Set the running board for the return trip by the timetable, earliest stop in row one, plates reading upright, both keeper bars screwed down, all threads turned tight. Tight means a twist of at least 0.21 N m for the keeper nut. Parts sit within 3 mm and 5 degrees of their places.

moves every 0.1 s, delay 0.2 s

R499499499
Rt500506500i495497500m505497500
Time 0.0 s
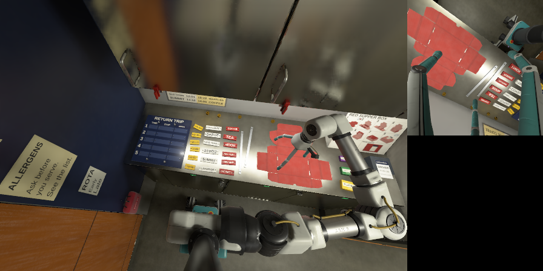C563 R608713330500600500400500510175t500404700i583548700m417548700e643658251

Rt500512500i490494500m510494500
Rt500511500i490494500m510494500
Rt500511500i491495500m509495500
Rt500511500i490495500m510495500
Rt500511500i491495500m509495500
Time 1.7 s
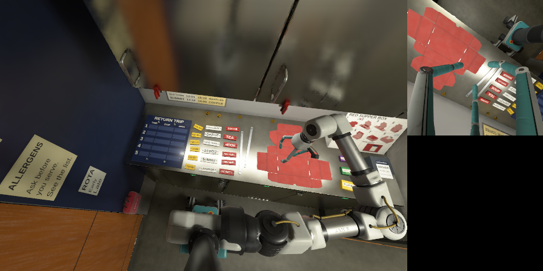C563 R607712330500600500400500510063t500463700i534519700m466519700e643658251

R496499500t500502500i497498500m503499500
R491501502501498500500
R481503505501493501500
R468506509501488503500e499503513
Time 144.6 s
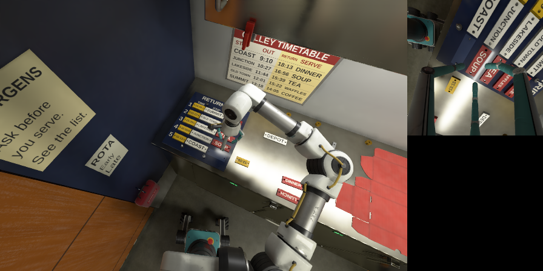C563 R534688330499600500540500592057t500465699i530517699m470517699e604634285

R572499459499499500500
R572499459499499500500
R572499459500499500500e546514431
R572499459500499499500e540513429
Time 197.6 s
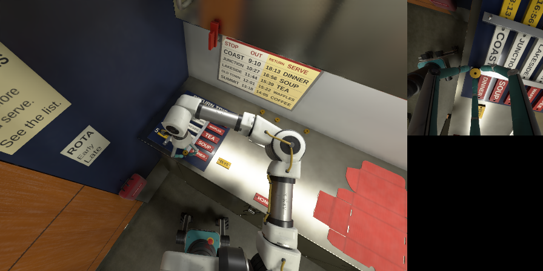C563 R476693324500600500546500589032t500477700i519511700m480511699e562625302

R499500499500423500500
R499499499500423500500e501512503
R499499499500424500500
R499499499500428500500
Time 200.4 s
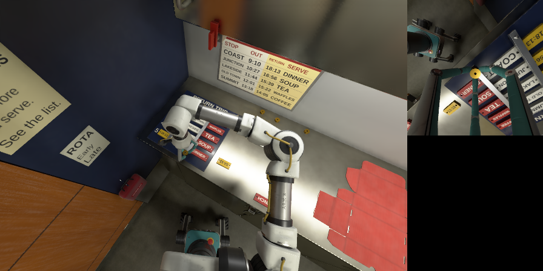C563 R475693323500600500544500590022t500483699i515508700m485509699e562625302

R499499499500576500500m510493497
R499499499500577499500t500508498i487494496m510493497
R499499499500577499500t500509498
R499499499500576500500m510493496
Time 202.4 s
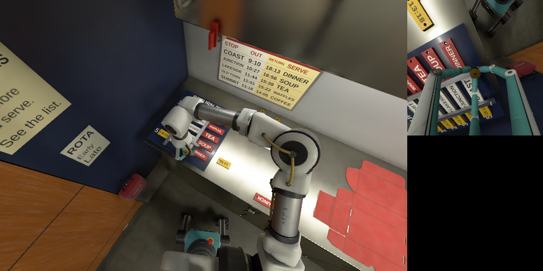C563 R476694324500600500400500504022t500482699i515508699m484508699e553595287

Rt500508498i490495497m509496497
hold
Rt500506499i492496498m507496498
Rt500502499i497499499m502499499
R499499499500496500500t500499500i501500500m499500500
R499499499500476500500t500499500i501501500m499501500
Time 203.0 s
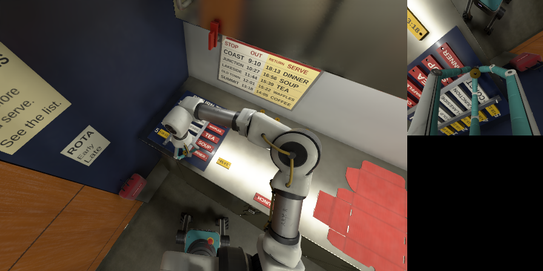C563 R476694324500600500400500508024t500482699i515509700m484509699e553594287

R499499499500452500500t500498500i502501500m499501500
R499499499500434500500t500498500i502501500m499501500
R499499499500427500500t500498500i502501500m499501500
R499499499500425500500i502501500m498501500e509523514
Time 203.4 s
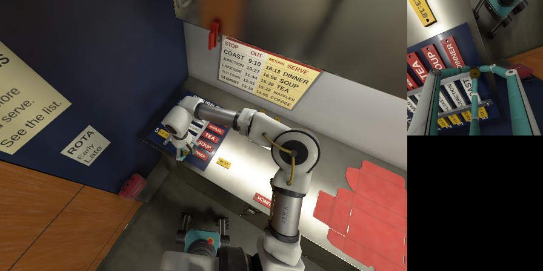C563 R476694324500600500411499455028t500479699i518510700m482510699e555598290

R499499499501424500500t500499500m499501500
R499499500501424500500t500499500m499501500
R499499499501424500500
R499499499500424500500
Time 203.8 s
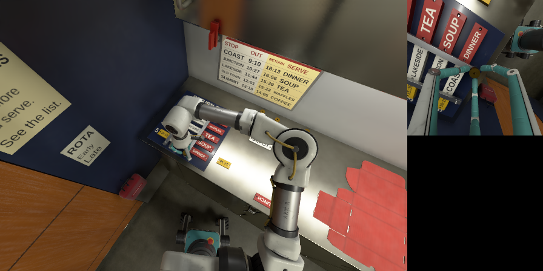C563 R475693324500600500478500403032t500478699i519511700m480511700e559606294

R499499499500424500500e505521510
R499499499500424500500
R499499499501424500500
R499499499501424500500
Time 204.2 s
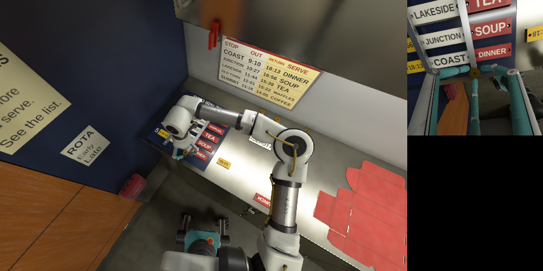C563 R475693323499600500552500415032t500477699i519511700m480511700e560613297

R499499500500424500500
R499499499500423500500e502518507
R499499499500423500500
R499499499501424500500
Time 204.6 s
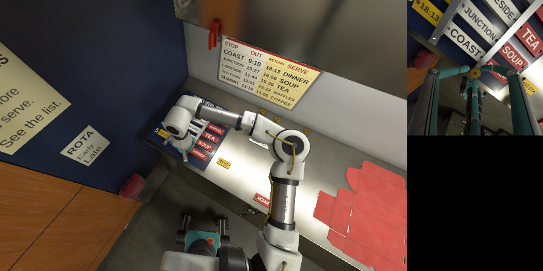C563 R475693324500600499599500487032t500477699i519511700m480511700e561619300

R499499499500424500500
R499499499500424500500e501515505
R499499499500424500500
R499499499500424500500
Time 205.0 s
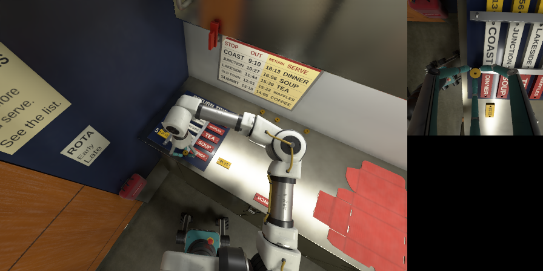C563 R476693324500600500573501569032t500477699i519511700m480511700e562624302

R499499499500424500500
R499500499500424500500e500511503
R499499499500423500500
R499499499501423500500
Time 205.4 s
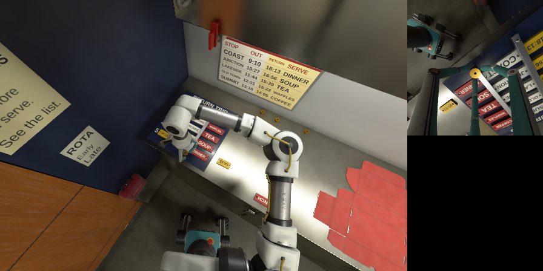C563 R476693323500600499493501600032t500477699i519511700m480511700e562629303

R499499499500428500500
R499500499500449500500
R498499499500472500500
hold
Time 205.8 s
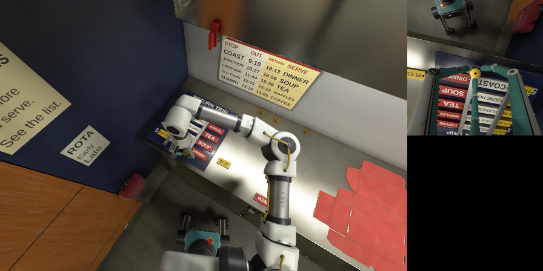C563 R476693324500600500423500563032t500477699i519511700m480511700e562632304

hold
hold
hold
Rt500505500i495497500m505498500
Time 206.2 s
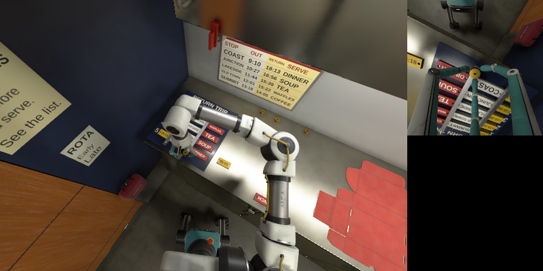C563 R475693324500600500417500556032t500477699i519511700m480511700e561632304

hold
Rt500505500i495497500m505498500
Rt500501500i498499499m501499499
Rt500504499i493496498m506496498
Rt500508497i488493495m512493496
Rt500511496i485491494m515491495
hold
R500499499500513500500
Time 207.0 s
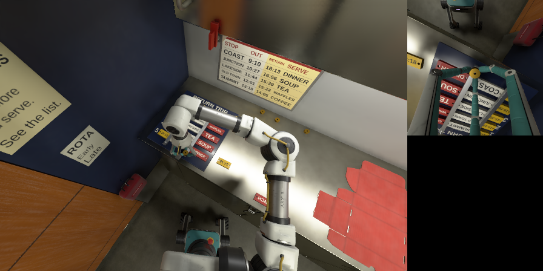C563 R475693324500600500417500556022t500483699i514508699m484509699e561632304

R500499499500537500500
R499499499500558500500m513491495e501492498
R499500499500570499500
R499500499500575499500
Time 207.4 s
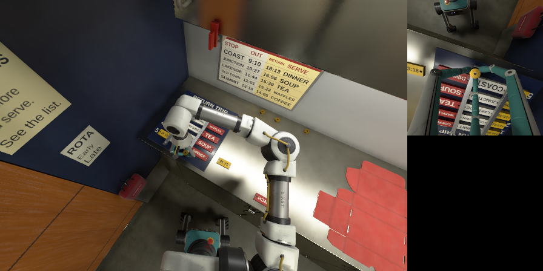C563 R475693324500600500440500580022t500483699i515508699m485510699e562631304

R499500499500576500500
R499500499500576500500e502488496
R500500499500576500500
R499500498500577500500
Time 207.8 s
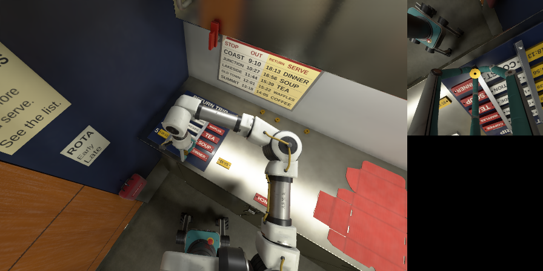C563 R475693324500600500522500597022t500483699i515508699m485510699e562627303

R499500498500577500500i485493494m511490495
R499499498500577500500
R499499499500576500500e500486495
R499499499500576500500
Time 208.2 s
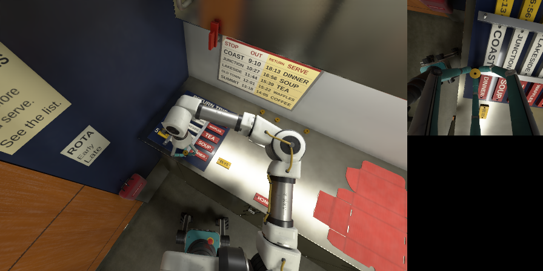C563 R476694324500600500594500533022t500483699i515508699m485510699e562623301

R499499498500576500500
R499499498500576500500e498483494
R498499499500576500500
R498499498500577500500
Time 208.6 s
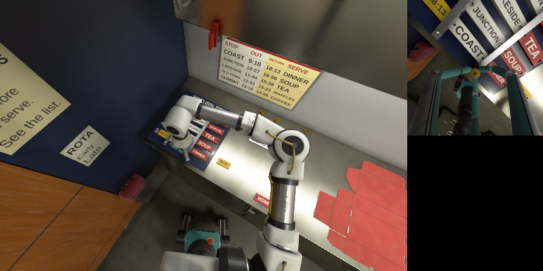C563 R476694324500600500586500448022t500483699i515508699m485509699e561617299

R498500499500577500500
R499499499500576500500e494482492
R499499499500576500500
R499499499500576500500
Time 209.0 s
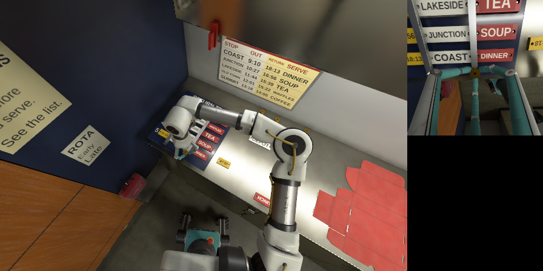C563 R475694324500600500524500403022t500483699i515508699m485509699e560611297

R499499499500577500500
R499499499500576500500e492480489
R498499499500576500500
R499499499500576500500
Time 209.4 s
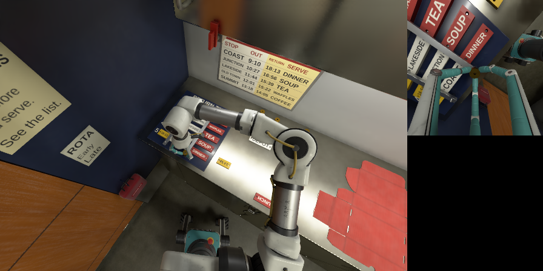C563 R475694323500600500432500427022t500483699i514508699m484509699e558604293

R499499500499577500500i487493496m512490496
R499499500500563500500
R499499500500540500500e493488492
hold
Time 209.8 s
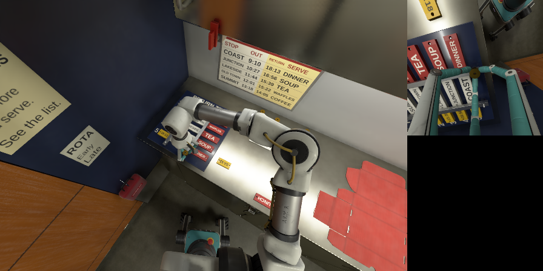C563 R475694323500600500400500493022t500483699i514508699m484509699e554597288

hold
hold
hold
Rt500508498i490494497m509493497
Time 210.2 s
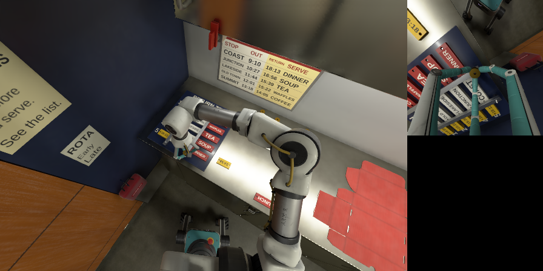C563 R476694324500600500400500509022t500483699i515508699m484509699e553595287

R499500499500496500500t500503499i497498499m503497499
R499500499500475500500t500499500i501500500m499500500
R499499499500452500500t500499500i501501500m499501500
R499499499500434500500t500498500i502501500m499501500
R499499500500427500500t500498500i502501500m498502500
R499499499500425500500t500498500
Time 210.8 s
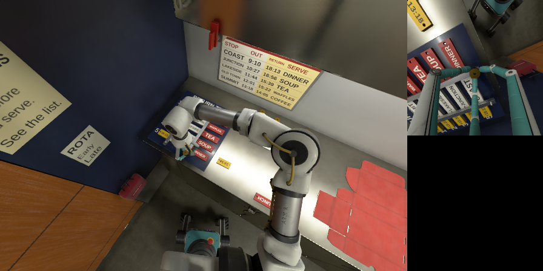C563 R476694324500600500403499475026t500481699i516510700m483509700e556599290

R499499499501424500500i503501500e508523513
R499499499501424500500
R499499499501424500500m499500500
R499499499500424500500
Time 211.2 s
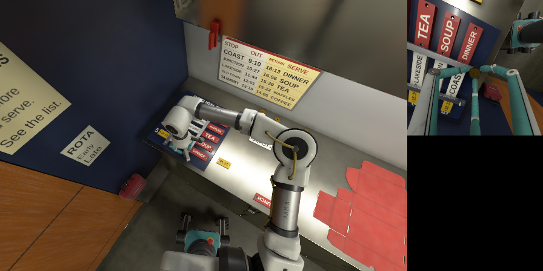C563 R476694324499600500467500406031t500478699i519511700m481511700e559607295

R499499499500424500500t500499501e504519509
R499499499500424500500
R499499499501424500500
R499500499501424500500
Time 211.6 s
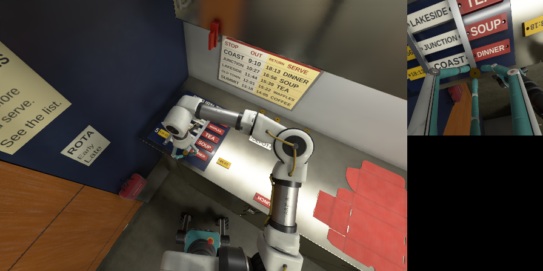C563 R475694324499600500543500410033t500477700i520511700m480511700e561614298

R499500500500424500500
R499499499500424500500
R499499499500423500500
R499499499501423500500e502514505
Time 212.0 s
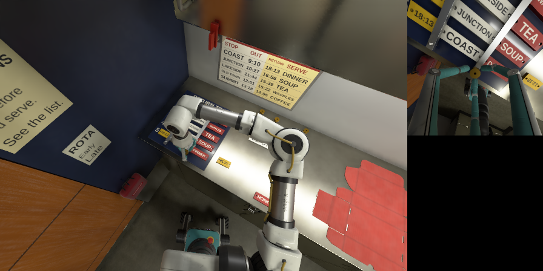C563 R476695325500600500597500476033t500477700i520511700m480511700e562621301

R499499499500424500500
R499499499501424500500
R499498499500424500500
R499499498500424500500
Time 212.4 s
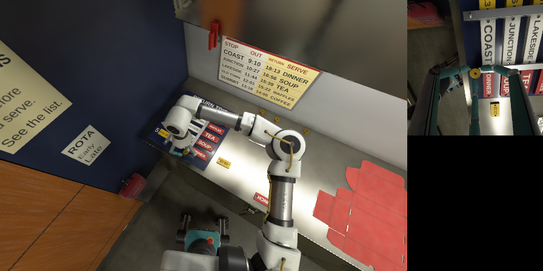C563 R476694324500600500580500560033t500477700i520511700m480511700e562625302

R499499499500424500500e500513504
R498499499500424500500
R499499499500423500500
R499499499500423500500
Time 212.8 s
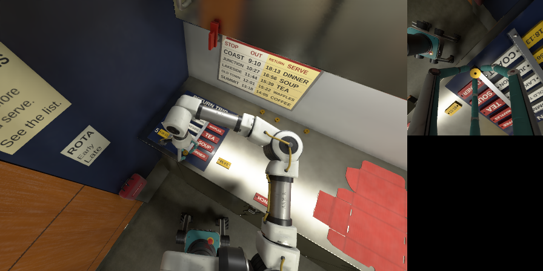C563 R475694324500600500504500600033t500477700i520511700m480511700e562629303

R499499499500428500500
R499499499500449500500
R499499499500472500500
hold
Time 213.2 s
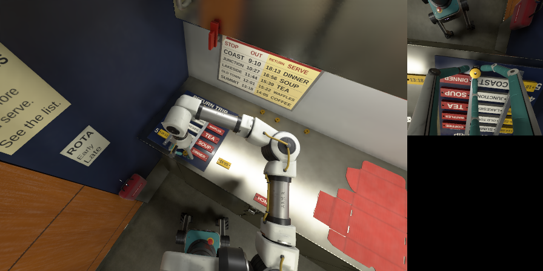C563 R475693323500600499422500563033t500477700i520511700m480511700e561633304

hold
hold
hold
Rt500506500i495497500m505498500
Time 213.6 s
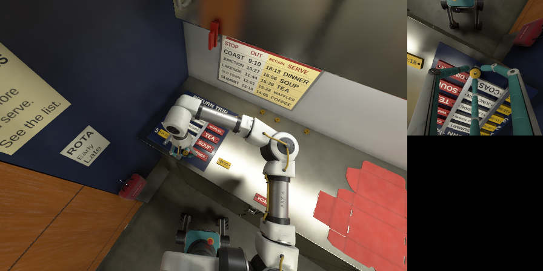C563 R475693323500600499417500556033t500477700i520511700m480511700e561633304

hold
Rt500506500i495497500m505498500
Rt500502499i498499499m502499499
Rt500506497i493496497m507496497
Rt500510496i488493495m512493495
Rt500512496i485492495m514491495
hold
R499499499501513500500e501496499
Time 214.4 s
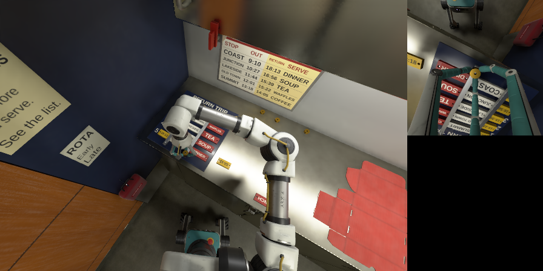C563 R475693323500600499417500556021t500483699i515508699m485509699e561633304

R499499499501537500500m514492495
R499499499500558499500
R499500499500570500500
R499500499500575500500e501489497
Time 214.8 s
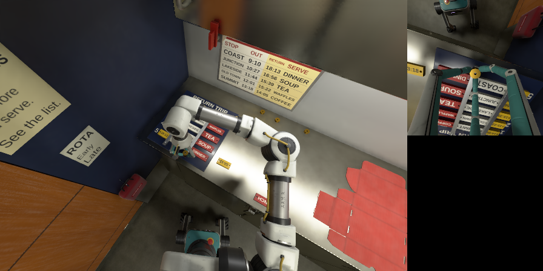C563 R476693323500600500440500580021t500484699i516508699m485510699e562631304

R499500499500576500500
R499500499500577500500
R499500500500576500500t500510497i484495495m512490495
R499500499500576500500e501488496
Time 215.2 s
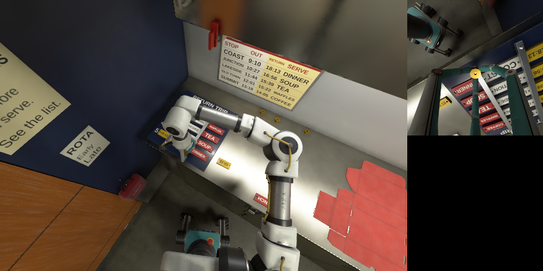C563 R475693323500600500523500597021t500484699i516508699m485510699e562627303

R499499499500576500500
R500500499500577500500
R500499499500577500500
R500500499499577500500e498485495
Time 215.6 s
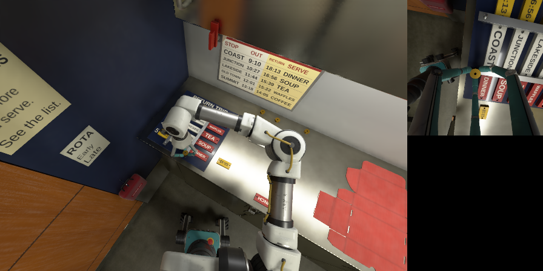C563 R475694323500600500590500544021t500484699i515508699m485509699e562623301

R499500498499576500500
R499499498500576500500
R499499498500576500500
R499500498500576500500
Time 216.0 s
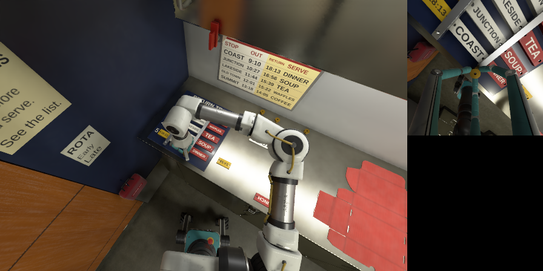C563 R476694324500600500585500448021t500483699i515508699m485509699e561618299

R499499498500576500500e497484493
R499499498500576500500
R499499498499576500500
R499500498499577500500e493481491
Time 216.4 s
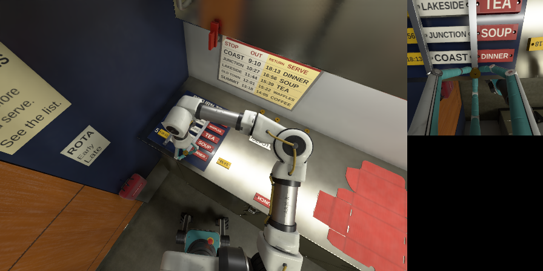C563 R476694324500600500525500403021t500483699i515508699m485509699e560612297

R498500498500577500500
R498499498500576499500
R498499499500576500500
R498499499500576500500
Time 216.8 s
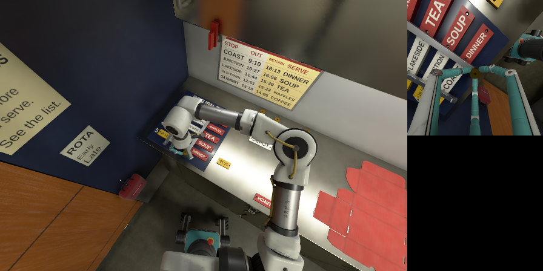C563 R476694324500600500440500420021t500483699i515508699m484508699e558604293

R498499499500577500500e490479487
R498499499500563500500
R498499499500540500500
Rm514492495
